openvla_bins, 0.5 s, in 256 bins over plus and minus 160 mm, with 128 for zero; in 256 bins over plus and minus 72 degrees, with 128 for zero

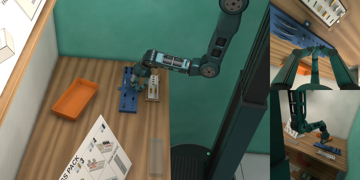R 7 -17 1748, -28 76 59, 9 63 -77, 0, tips 0 -7 153, 7 4 152, -5 3 151. Base. Camera 1292, 6 -71 -70

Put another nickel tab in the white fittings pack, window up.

179 131 138 131 164 168 0 128 129 127 128 128 127 129 127 128 128 128 128
